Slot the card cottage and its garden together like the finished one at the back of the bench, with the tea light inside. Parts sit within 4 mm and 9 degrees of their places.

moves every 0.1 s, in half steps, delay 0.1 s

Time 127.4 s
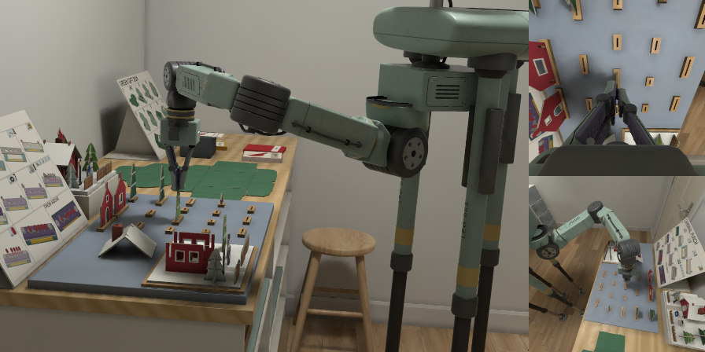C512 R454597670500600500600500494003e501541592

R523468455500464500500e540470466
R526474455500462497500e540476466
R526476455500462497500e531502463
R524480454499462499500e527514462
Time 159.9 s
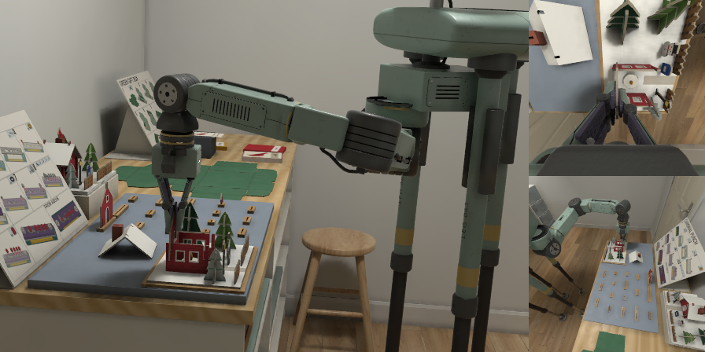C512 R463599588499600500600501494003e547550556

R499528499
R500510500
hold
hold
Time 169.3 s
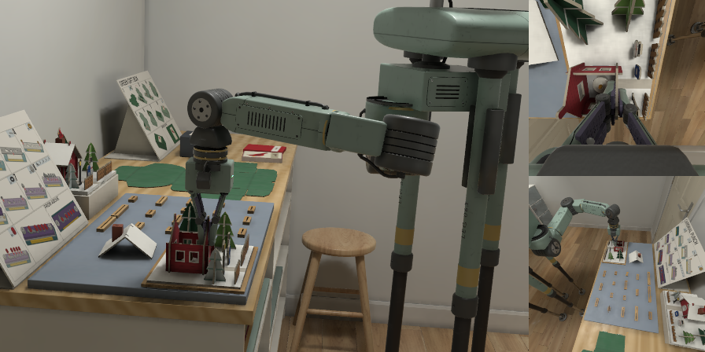C512 R479604586500600501600500494003e563550553

hold
hold
hold
hold
R500482500500500500524
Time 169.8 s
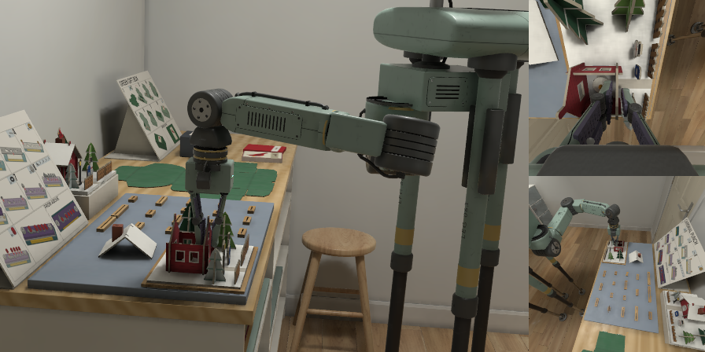C512 R479604586500600501600500494014e563550553

R500462500
R500432500e500464508
R499412501500498500500e498450513
R489410506500488500500e486448517
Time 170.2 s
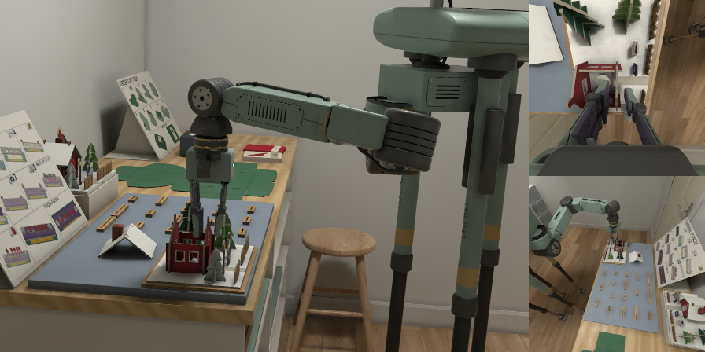C512 R479597586500600501600500494028e563547554

R476426513500476500500e473454518
R466454517500466500500
R462478518500462500500
R462496518500462500500
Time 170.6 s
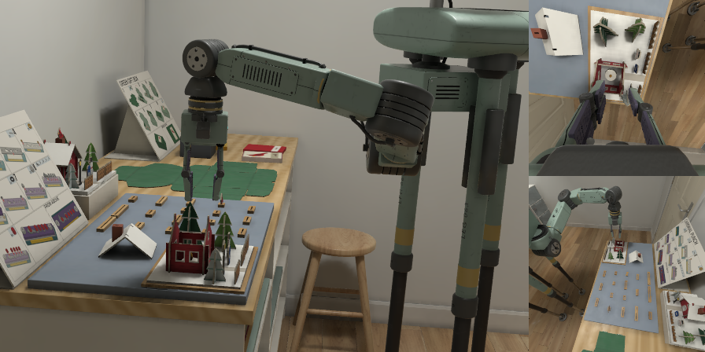C512 R474581589499600500600501509038e558537557

R462502518500462500500
R462506518500462500500e463482517
R460508519500462500500e464480518
R460510519500462500500e460494514
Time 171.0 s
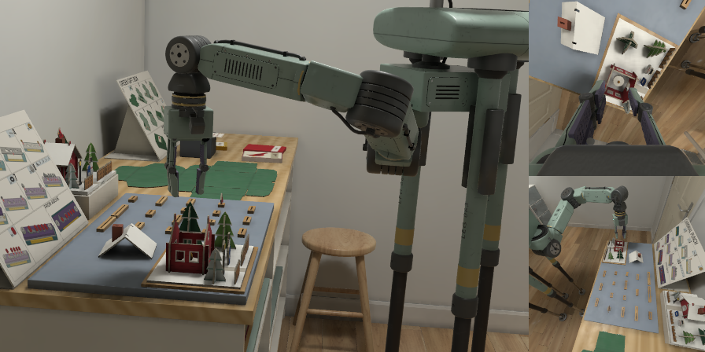C512 R466581593500600501593500536038e550534561

R462512518500462500500e458520505
R462514518500460500500e458522505
R462514518499460501500
R462514521499462501500
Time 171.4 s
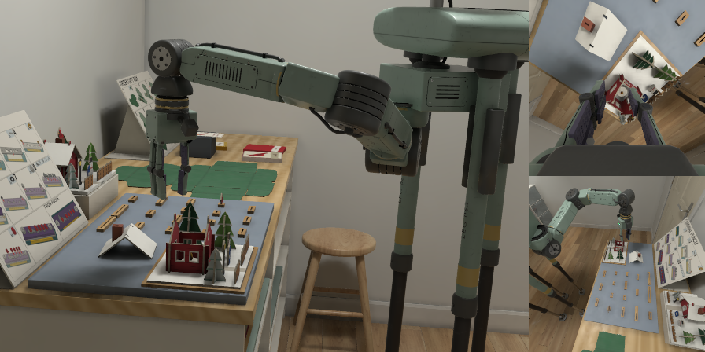C512 R458584596500600501579500561038e541535563

R463514520500462500500
R462516518500462500500
R460516519500462500500e466498520
R462518518499462501500e467494521
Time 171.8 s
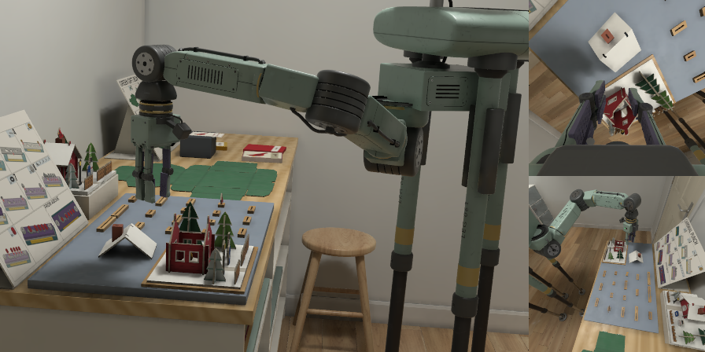C512 R450587601500600500559500581038e533535566

R460516519499460501500e469500520
R460516519500460500500e462522515
R463518520501462501500e462530512
R463520520501462501500
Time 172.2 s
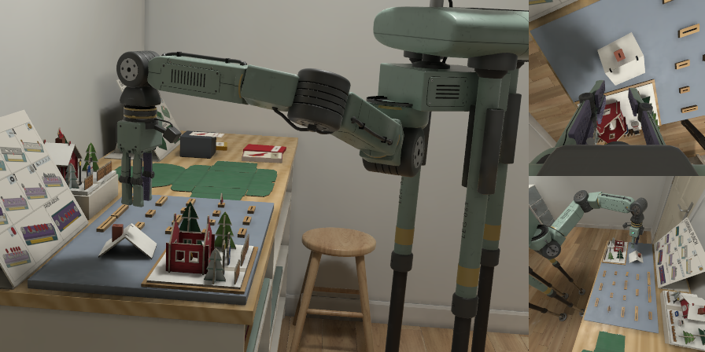C512 R442590605500600500534500594038e525536571

R462520518500462500500
R460524519500462500500
R464528518499464501500
R477532511499476501500
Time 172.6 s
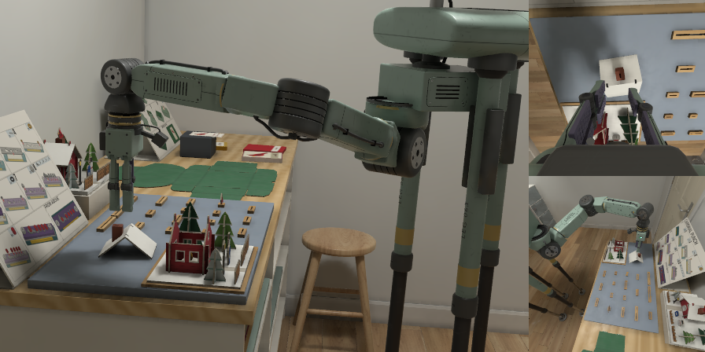C512 R434595609500600500506500600038e517540575

R489532506500488500500
R496522501e496504501
hold
hold
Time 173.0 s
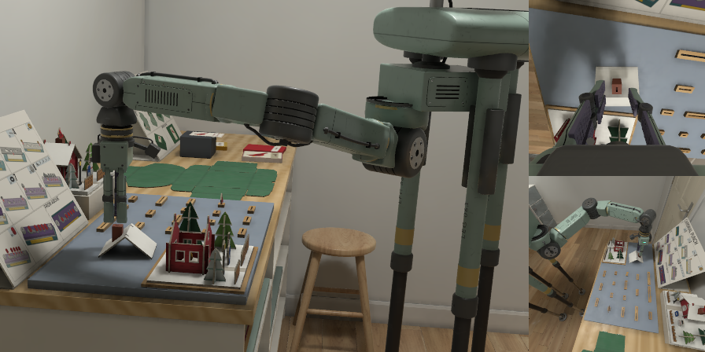C512 R430601610501600500494500600038e514543577

hold
R500512500
R500522500499500501500
R500526500
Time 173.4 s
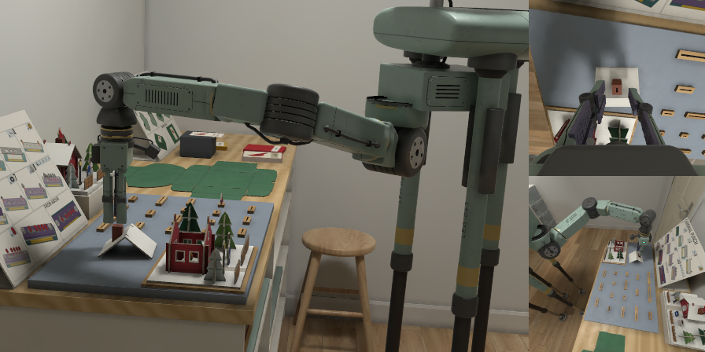C512 R430601610500600500494500600038e514543577

R500520500
hold
hold
hold
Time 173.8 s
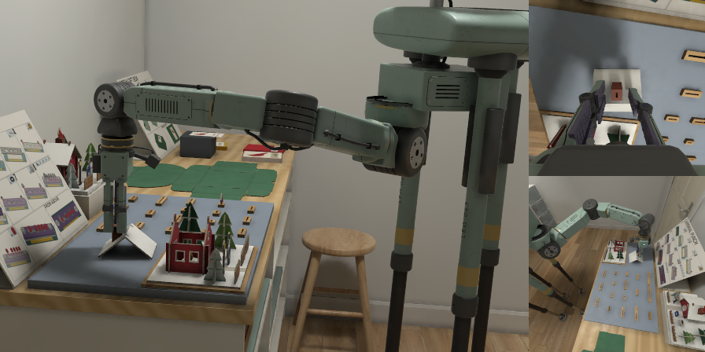C512 R430606610500600499494501600038e514545576

R500500500501500501476
hold
hold
hold
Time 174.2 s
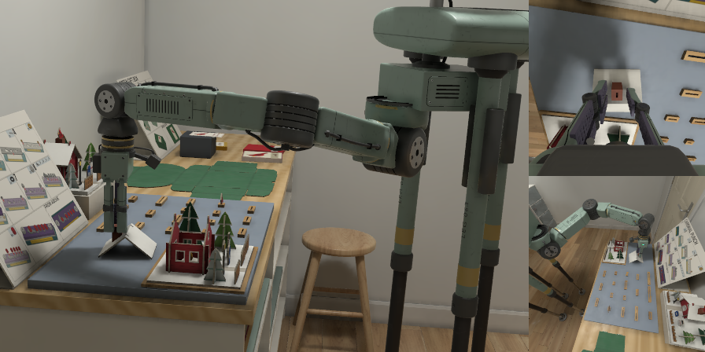C512 R430606610499600500494500600028e514545575

hold
hold
hold
R500500500500500500495
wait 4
R500484500
R500462500500502500500
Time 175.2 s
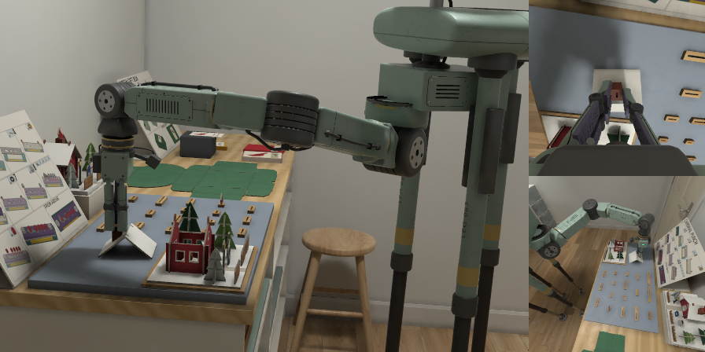C512 R430606610499600500494500600018e514545575

R506432497500508500500e506464509
R511416494499514499500
R520412492499522499500
R527422487500532500500
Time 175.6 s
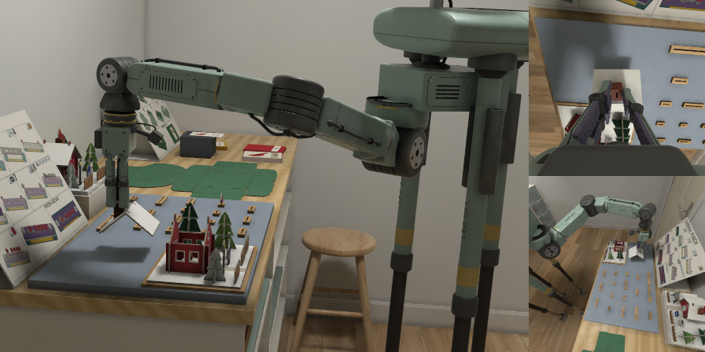C512 R432591610499600500502500600018e516539577

R531442486500536500500e526478489
R533456485501538499500e527480487
R531468486500538497500
R531474486500538500500
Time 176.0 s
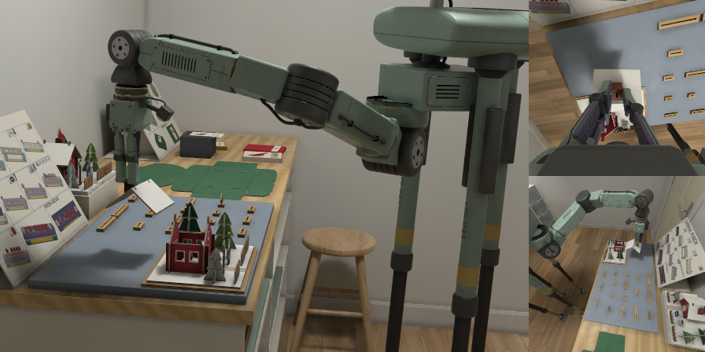C512 R438579607499600500528500596018e521534575

R531482486500538500500
R531486486500536500500
R531490486499536499500
R531490486499538499500e526500486
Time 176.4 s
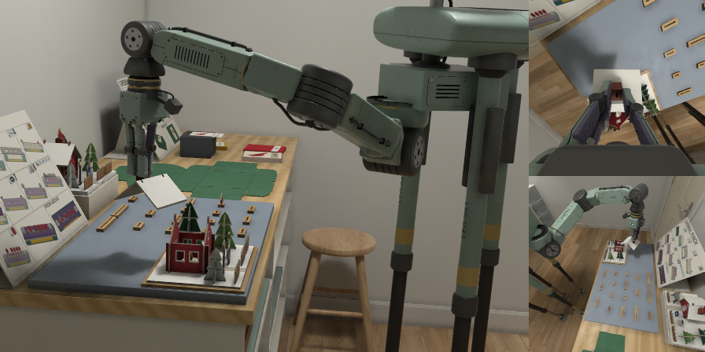C512 R445575604499600500552501585018e527534571

R531492486501538499500e527500485
R531494486501536499500
R531496486500536500500
R531498486500538500500
